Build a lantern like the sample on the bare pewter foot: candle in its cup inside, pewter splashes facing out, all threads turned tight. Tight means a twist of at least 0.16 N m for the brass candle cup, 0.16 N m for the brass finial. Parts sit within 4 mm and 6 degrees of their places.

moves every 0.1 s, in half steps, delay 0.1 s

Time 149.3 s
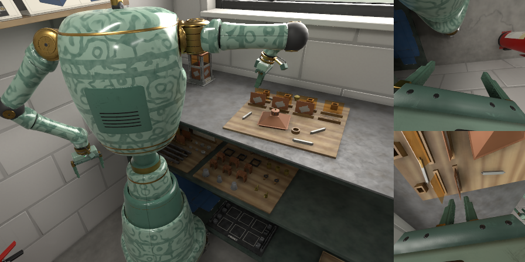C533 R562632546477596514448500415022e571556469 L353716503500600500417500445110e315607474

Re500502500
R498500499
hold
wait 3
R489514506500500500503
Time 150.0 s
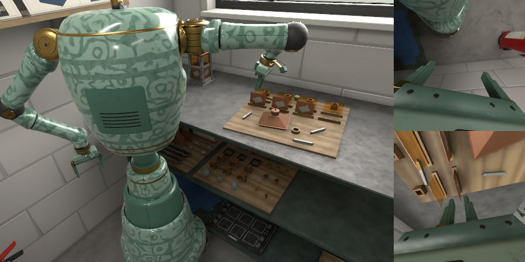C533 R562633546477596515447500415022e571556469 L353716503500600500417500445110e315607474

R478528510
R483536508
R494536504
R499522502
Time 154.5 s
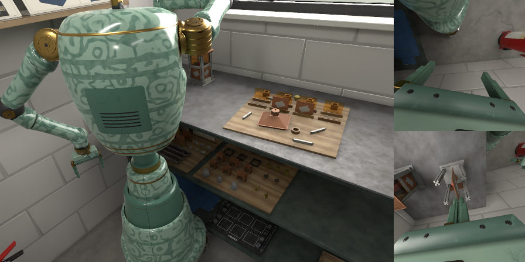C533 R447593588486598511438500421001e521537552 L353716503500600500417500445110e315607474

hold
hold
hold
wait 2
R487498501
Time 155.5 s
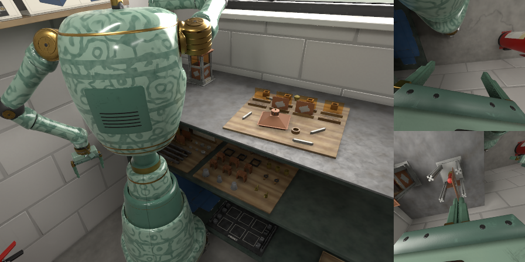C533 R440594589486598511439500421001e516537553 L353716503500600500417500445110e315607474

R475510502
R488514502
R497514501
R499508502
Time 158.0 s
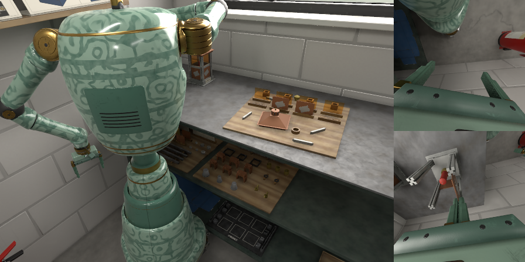C533 R437609589478596517439500421001e516547555 L353716503500600500417500445110e315607474

R500584500
R501578498
R501566498
R501554498
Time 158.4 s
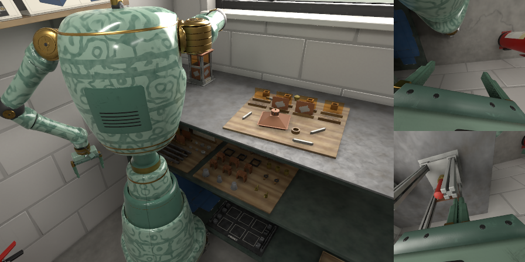C533 R437626589478596516439500421001e515557556 L353716503500600500417500445110e315607474

R501540498
R501524498
R500510500
hold
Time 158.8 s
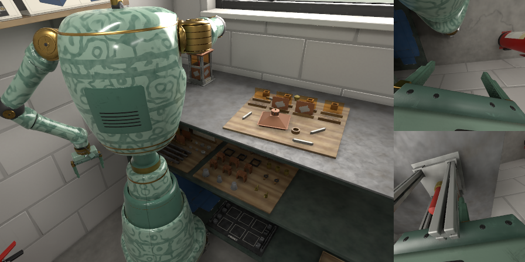C533 R437636589478596517439500421001e514563555 L353716503500600500417500445110e315607474

hold
R501498498
R501498498500500500521
hold
hold
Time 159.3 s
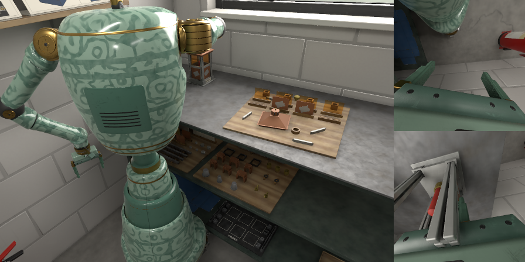C533 R437636589478596517439500421011e514564555 L353716503500600500417500445110e315607474

hold
R500496500
R500482500
R500460500
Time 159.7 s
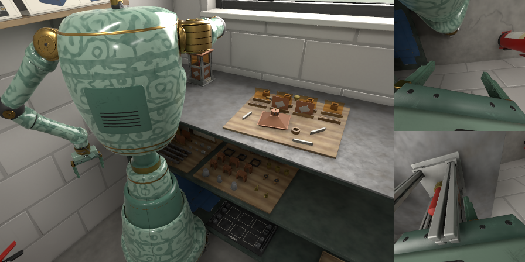C533 R437636589478596517439500421022e514563555 L353716503500600500417500445110e315607474

R500436500
R500418500
R502402501
R508400497
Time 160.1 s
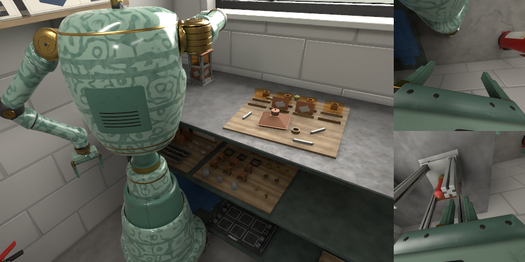C533 R437621589478596517439500421022e515556556 L353716503500600500417500445110e315607474

R538428482
R573464468500498500500
R595488461
R603500457
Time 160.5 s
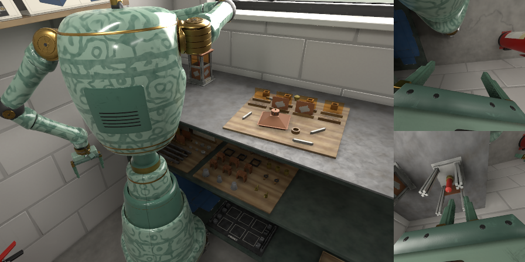C533 R447608585478596517439500420022e525546552 L353716503500600500417500445110e315607474

R603504457498498499500
R601504457
R604504456
R604504456498498499500
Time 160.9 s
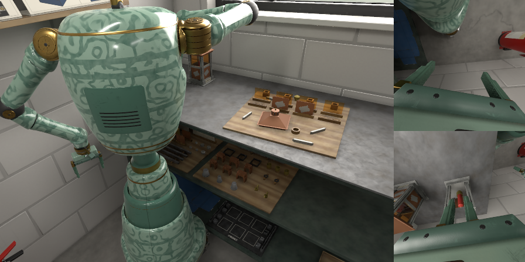C533 R469608575477596517440500420022e545548539 L353716503500600500417500445110e315607474

R604504456
R604504456
R604504456498498499500
R604504456
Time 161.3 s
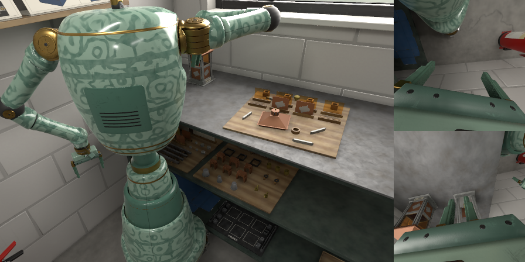C533 R491609566477596517441500419022e562550518 L353716503500600500417500445110e315606474

R604504456499498497500
R606504456
R604504456498498499500
R604504456
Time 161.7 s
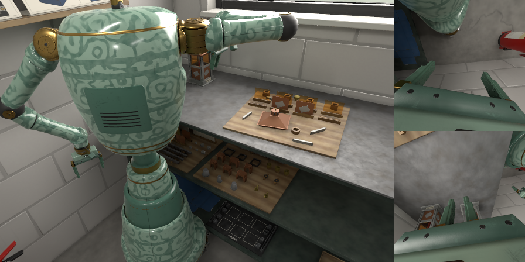C533 R513609557477596517442500418022e570553494 L353716503500600500417500445110e315606474

R604504456e500514398
R604504456e497516407
R604504456499498497500e492516418
R604504456e490512428
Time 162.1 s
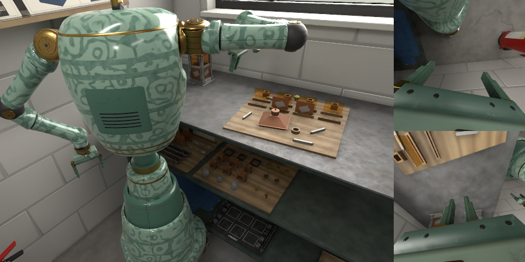C533 R535610548477596516443500418022e571556472 L353716503500600500417500445110e315607474

R605504454498498499500e488512438
R607504455e487510449
R606504456498498499500e485510459
R603504457e489508469
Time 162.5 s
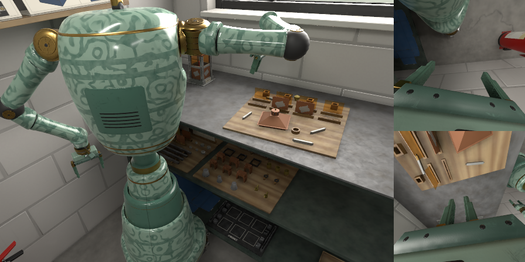C533 R557610538476596516444500417022e568559458 L353716503500600500417500445110e315607474

R604504456e492504477
R602504455e494506484
R602504455499498497500e498504495
R604504456e499506502
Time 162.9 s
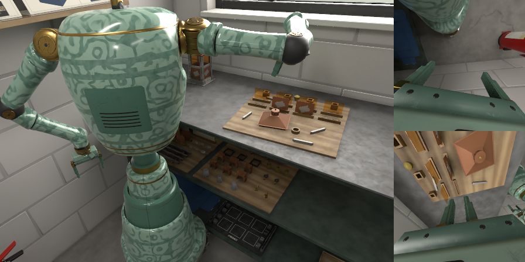C533 R579611529476596516445500417022e566561453 L353716503500600500417500445110e315607474

R606508456
R601516457498498499500
R588540462
R570564469499498497500
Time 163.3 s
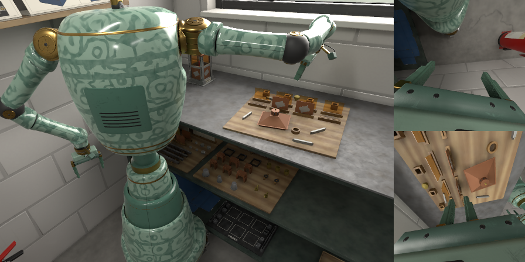C533 R601614520475596515446500416022e567561455 L353716503500600500417500445110e315607474

R541578481e503518519
R517578492e501522513
R505564498
R501546498
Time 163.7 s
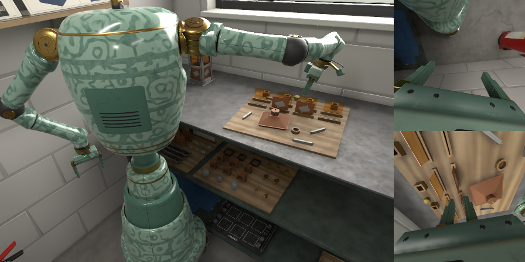C533 R608630517476596515447499415022e568564460 L353716503500600500417500445110e315607474

R501524498
R501508498
hold
hold
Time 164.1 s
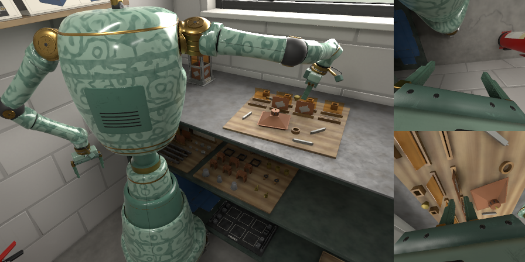C533 R608634517476596515447500415022e568565461 L353716503500600500417500445110e315607474

hold
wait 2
R491510505500498500503
R484524511
R489530510
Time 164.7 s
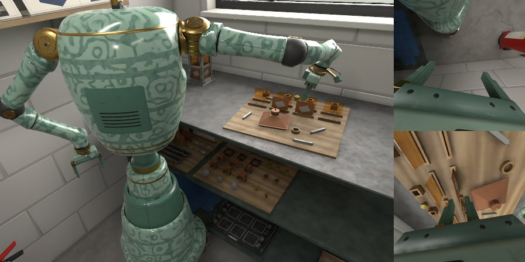C533 R607636517476596514447500415025e568566461 L353716503500600500417500445110e315607474

R496530505
R499518502
hold
hold
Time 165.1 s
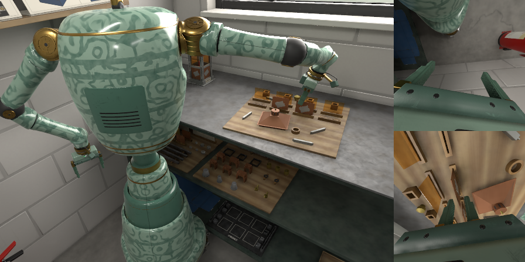C533 R606641518476596514447500415025e569566463 L353716503500600500417500445110e315607474

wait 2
R501500498500500500475
hold
R498500499
hold
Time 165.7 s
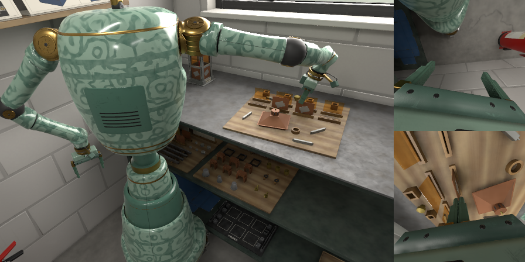C533 R606641518476596514447500415000e569566463 L353716503500600500417500445110e315607474

R500490500
R500476500
R498458499500494500500
R498444499500484500500
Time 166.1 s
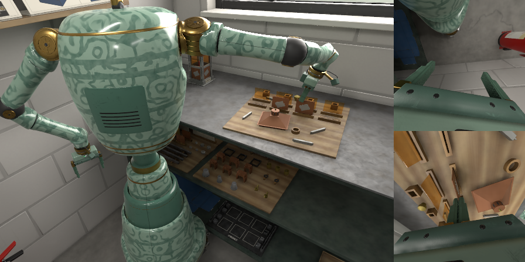C533 R606638518476596514448500415001e568566462 L353716503500600500417500445110e315607474

R495430502500474500500e501492498
R487420505500462500500e502488501
R468424513498456499500e502484501
R446438525498452499500e501490503
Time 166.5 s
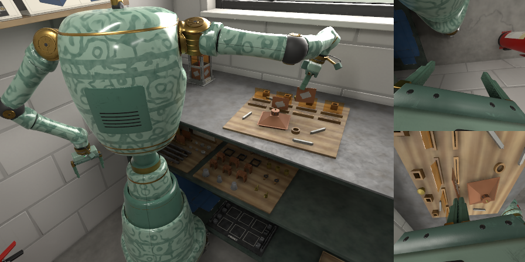C533 R604622519475596509468500405001e568563461 L353716503500600500417500445110e315607474

R428454535500452500500
R416466542500450500500
R409476545500450500500
R405480548500452500500
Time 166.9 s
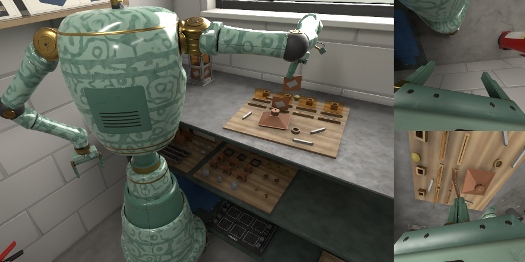C533 R588613526475597499504500400001e569561462 L353716503500600500417500445110e315606474

R403482548500454500500
R403484548500454500500e507494544
R403484548499452502500
R403484548499452502500
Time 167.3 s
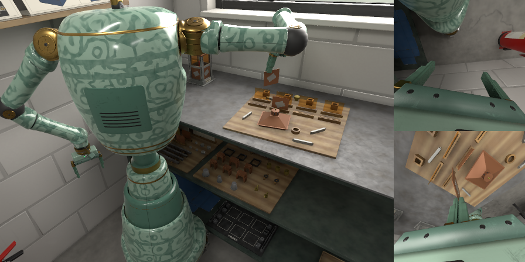C533 R568610537478597491538500407001e570559468 L353716503500600500417500445110e315607474

R405484548500454500500
R405484548502454501500
R403484548502454501500
R406484547502456501500
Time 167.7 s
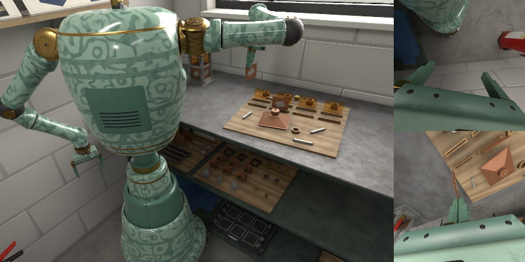C533 R547606547483597484567500426001e572555483 L353716503500600500417500445110e315607474

R408484547502456501500
R407484549502454501500
R407484549502454501500e469472598
R407484549502454501500e462472597
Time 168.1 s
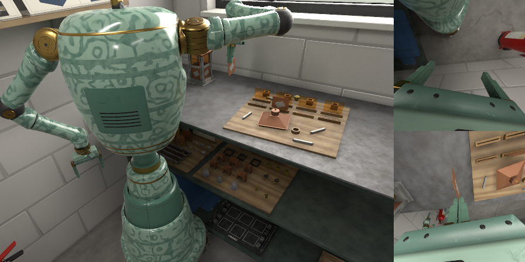C533 R528603558489597480588500453001e568550502 L353716503500600500417500445110e315607474

R407482549502454501500e453474595
R408484547502456501500e445478592
R407482549502456501500
R409484550502456501500
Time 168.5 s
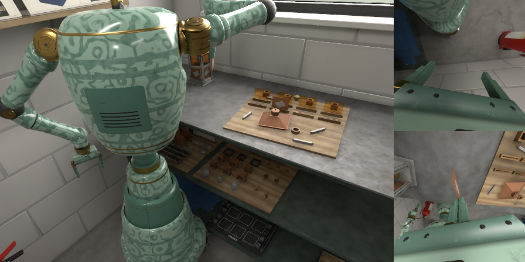C533 R507600568497597478599500485001e558545523 L353716503500600500417500445110e315607474

R407484549502454501500
R409484550504454502500
R408484552504454502500
R408484552502456501500
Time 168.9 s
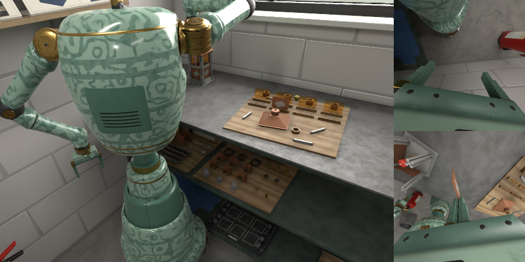C533 R487596579504598479598500520001e542542541 L353716503500600500417500445110e315607474

R406484551504456502500
R409484550504454502500
R409482550504454502500
R408484552504456502500
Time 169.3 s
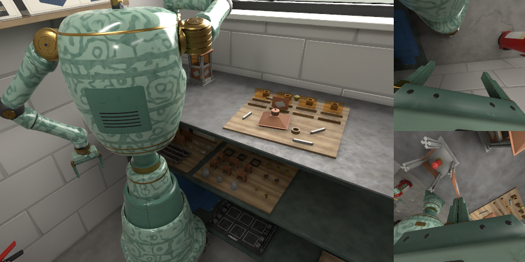C533 R467593590510598482585500552001e521542553 L353716503500600500417500445110e315607474

R413486550502458501500
R423486543502462501500
R443496532504470502500
R472514519504480502500
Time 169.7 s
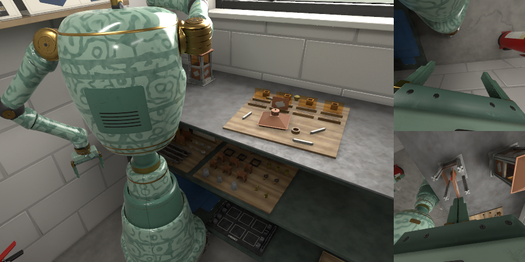C533 R449590600514598486566501575001e497543558 L353716503500600500417500445110e315607474

R494520508502490501500
hold
hold
hold
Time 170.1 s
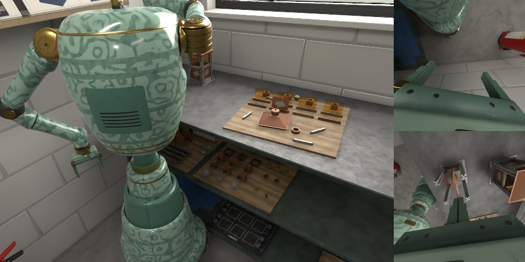C533 R447593601515598488561501579001e491546558 L353716503500600500417500445110e315607474

hold
hold
hold
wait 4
R514500497
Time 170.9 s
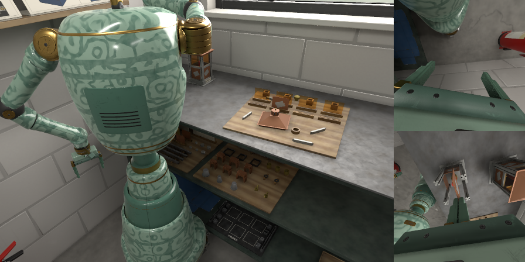C533 R447593602515598488561500579001e492546558 L353716503500600500417500445110e315607474

R528500495
R544500493
R549502493
R538508492
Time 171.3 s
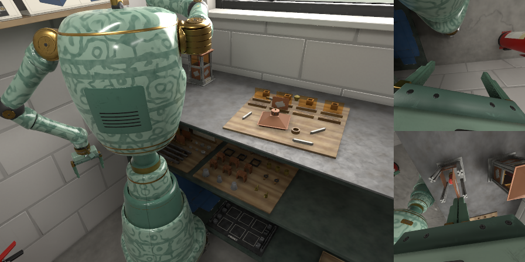C533 R453594601515598488561500579001e498547558 L353716503500600500417500445110e315607474

R525512493
R512514497
R503512499
R501508498
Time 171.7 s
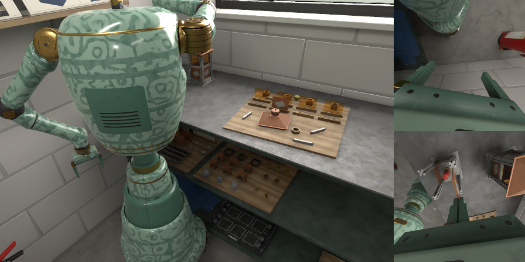C533 R459596600515598488561500579001e504548558 L353716503500600500417500445110e315607474

R503504497
R501504498496500494500
R497504503493500491500
R492504503493500491500
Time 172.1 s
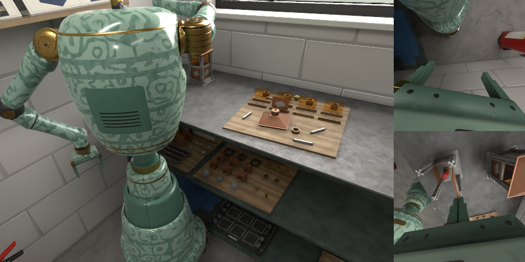C533 R459598599516598487561500579001e504549558 L353716503500600500417500445110e315607474

R494506504495500491500
hold
R500500500
hold
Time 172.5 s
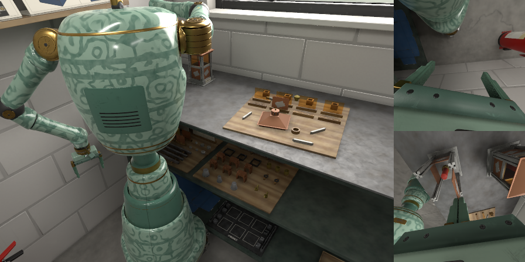C533 R458599600522596483561500579001e497549559 L353716503500600500417500445110e315607474

hold
R498514499
R500530500
R501546498
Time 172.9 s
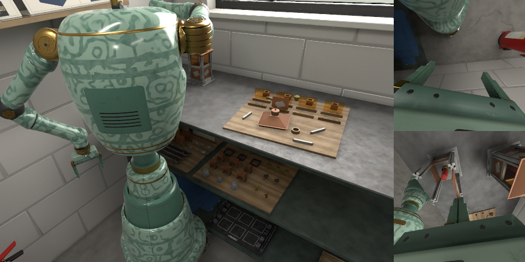C533 R458601600522596483561500579001e497550559 L353716503500600500417500445110e315607474

R501558498e502532501
R501574498
R500584500
R500584500
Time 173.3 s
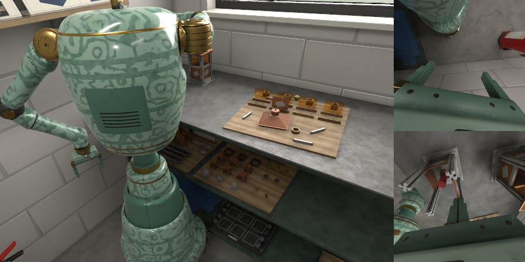C533 R458615600522596483561500579001e497557559 L353716503500600500417500445110e315607474

R501578498
R499566497
R501554498
R501538498
